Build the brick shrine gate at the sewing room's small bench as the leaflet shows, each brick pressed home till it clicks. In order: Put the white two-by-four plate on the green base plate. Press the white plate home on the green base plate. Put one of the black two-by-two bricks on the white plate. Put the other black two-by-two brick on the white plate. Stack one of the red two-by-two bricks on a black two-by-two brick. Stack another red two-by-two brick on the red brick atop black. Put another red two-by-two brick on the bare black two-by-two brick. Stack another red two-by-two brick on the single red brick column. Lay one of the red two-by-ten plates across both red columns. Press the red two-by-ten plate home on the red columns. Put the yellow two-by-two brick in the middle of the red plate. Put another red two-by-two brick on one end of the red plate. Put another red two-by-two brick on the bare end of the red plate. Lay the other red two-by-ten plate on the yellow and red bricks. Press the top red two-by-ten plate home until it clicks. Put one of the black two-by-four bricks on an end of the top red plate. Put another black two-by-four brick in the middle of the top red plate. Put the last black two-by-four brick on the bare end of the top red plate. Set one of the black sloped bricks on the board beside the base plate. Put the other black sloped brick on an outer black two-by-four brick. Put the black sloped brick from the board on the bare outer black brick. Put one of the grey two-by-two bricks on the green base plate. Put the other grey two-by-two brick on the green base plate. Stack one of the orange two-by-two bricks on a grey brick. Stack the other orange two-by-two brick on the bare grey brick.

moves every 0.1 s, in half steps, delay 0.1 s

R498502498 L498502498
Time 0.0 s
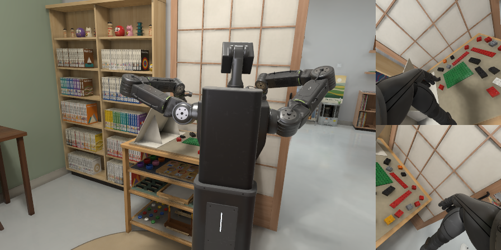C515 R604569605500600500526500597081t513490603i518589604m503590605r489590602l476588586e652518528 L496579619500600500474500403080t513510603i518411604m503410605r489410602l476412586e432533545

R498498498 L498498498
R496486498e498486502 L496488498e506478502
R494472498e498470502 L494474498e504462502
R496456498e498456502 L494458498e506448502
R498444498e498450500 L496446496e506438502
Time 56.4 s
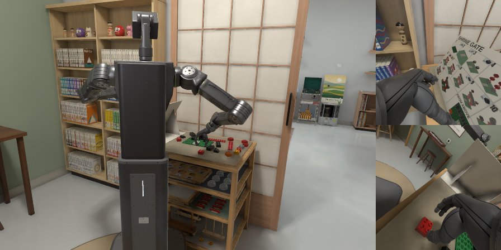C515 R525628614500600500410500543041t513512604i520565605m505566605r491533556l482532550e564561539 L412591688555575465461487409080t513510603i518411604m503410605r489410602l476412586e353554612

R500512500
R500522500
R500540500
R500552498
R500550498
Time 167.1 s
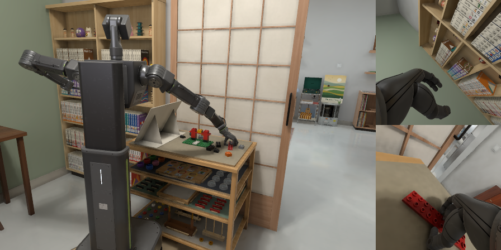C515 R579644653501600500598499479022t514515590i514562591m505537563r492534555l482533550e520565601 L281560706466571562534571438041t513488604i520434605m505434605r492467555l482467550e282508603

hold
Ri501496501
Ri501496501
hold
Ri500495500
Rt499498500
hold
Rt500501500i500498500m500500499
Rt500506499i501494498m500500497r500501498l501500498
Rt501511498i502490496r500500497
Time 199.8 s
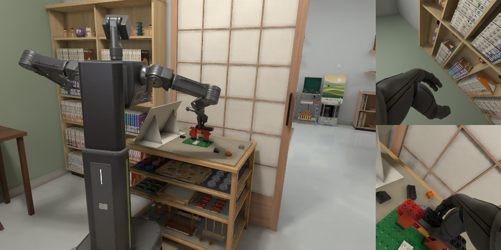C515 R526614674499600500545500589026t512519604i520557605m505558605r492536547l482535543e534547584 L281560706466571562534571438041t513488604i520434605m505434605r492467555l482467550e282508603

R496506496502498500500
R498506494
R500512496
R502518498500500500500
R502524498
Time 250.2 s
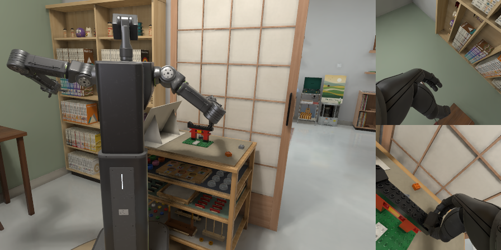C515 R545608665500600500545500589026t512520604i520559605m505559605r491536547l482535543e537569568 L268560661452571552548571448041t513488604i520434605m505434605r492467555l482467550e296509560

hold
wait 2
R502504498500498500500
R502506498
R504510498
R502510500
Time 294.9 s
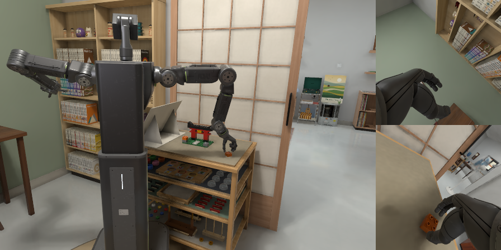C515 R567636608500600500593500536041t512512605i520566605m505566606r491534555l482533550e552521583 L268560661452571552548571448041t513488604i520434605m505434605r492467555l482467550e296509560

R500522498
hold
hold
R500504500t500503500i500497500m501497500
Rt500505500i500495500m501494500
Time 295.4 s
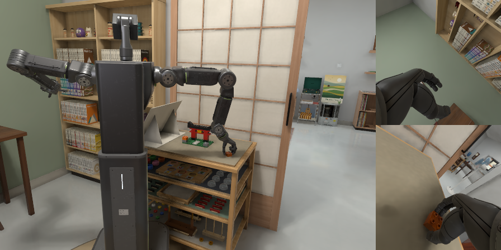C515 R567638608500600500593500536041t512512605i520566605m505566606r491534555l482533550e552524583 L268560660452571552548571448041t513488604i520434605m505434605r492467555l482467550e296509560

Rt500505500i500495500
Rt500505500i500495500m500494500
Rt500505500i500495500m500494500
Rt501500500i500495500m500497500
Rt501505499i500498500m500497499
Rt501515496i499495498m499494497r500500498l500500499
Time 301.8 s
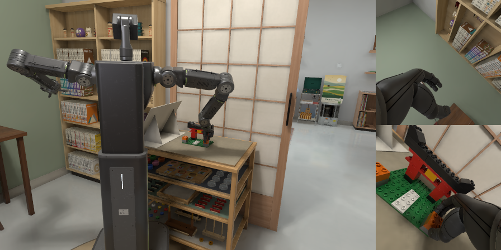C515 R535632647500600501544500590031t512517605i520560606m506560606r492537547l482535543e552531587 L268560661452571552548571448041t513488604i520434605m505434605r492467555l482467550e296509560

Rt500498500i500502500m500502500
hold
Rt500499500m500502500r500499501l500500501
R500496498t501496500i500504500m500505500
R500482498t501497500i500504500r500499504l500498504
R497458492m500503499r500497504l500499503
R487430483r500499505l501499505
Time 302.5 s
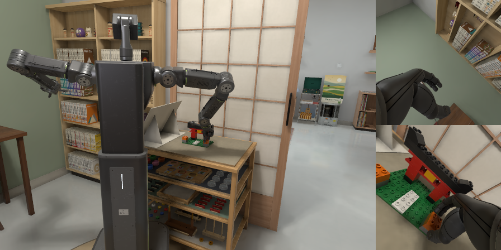C515 R535629647500600501544500590040t513513605i520565606m506566606r492535550l481534546e552528586 L268560661452571552548571448041t513488604i520434605m505434605r492467555l482467550e296509560

R476412470r500499504
R465406458r500501503l501499502
R463422456r500500502l500500501
R466448462l500500501e493440478
R478474473
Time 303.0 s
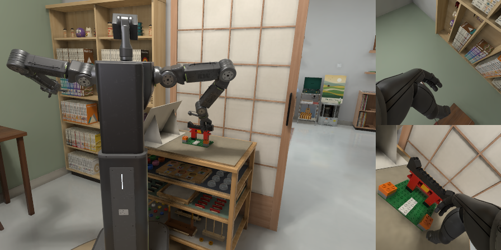C515 R529611640500600501544499590041t513512604i520566606m506566605r492534555l482533550e551511582 L268560660452571552548571448041t513488604i520434605m505434605r492467555l482467550e296509560

R489490485
hold
hold
hold
hold
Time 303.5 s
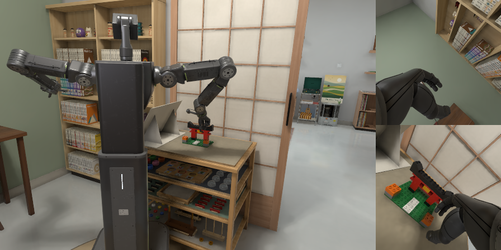C515 R527610638500600501544500590041t513512604i520566606m506566605r492534555l482533550e551510581 L268560661452571552548571448041t513488604i520434605m505434605r492467555l482467550e296509561

hold
hold
hold
hold
hold
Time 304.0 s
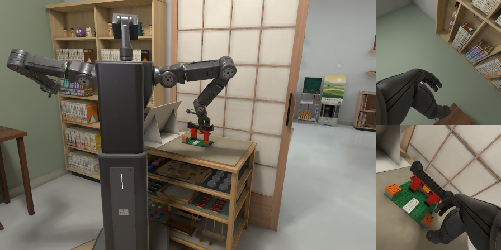C515 R527610638500600501544500590041t513512604i520566606m506566605r492534555l482533550e551510581 L268560661452571552548571448041t513488604i520434605m505434605r492467555l482467550e296509561

done
